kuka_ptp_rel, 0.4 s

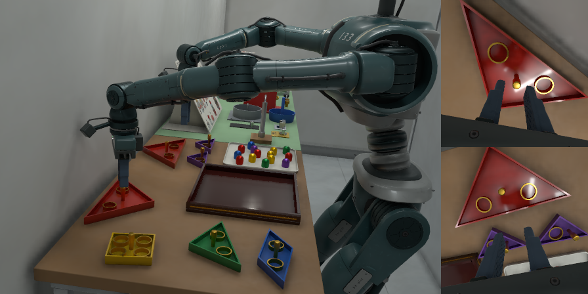R joints 93 37 -108 79 -84 75 -139, 542 -226 123, 0 0 -100, 0 -100 0, 28. L joints 85 14 -109 42 -78 73 -131, 618 176 69, -1 0 -100, 39 -92 0, 28. Torso joints 421. Base. Camera 297 1179 517, 8 -94 -32, -99 -11 8

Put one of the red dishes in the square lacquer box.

R: PTP_REL {A1 -0.04, A2 -0.05, A3 0.00, A4 -0.08, A5 -0.01, A6 -0.01, A7 -0.03}
L: PTP_REL {A1 -0.58, A2 -0.36, A3 -0.14, A4 -0.50, A5 -0.27, A6 -0.60, A7 0.02}
